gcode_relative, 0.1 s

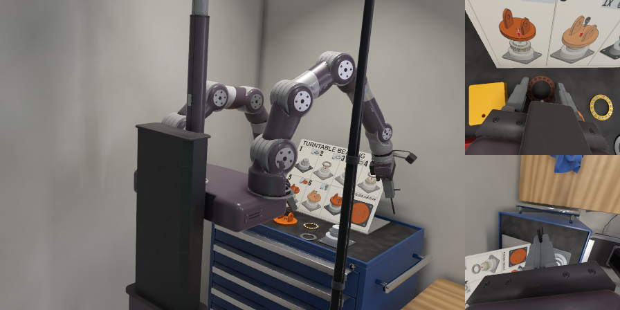R 499 -347 216, 35 -12 -93, -90 -32 -30, 4. L 572 94 34, 56 -12 -82, -19 -98 1, 56. Base. Camera -1048 -1006 701, 73 64 -24, 67 -74 6

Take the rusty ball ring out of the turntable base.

T1 G91 G1 X0.0 Y0.0 Z0.0 A0.0 B0.0 C0.0 S0.2
T2 G91 G1 X0.6 Y-0.5 Z-4.0 A0.0 B-0.3 C0.0 S72.1
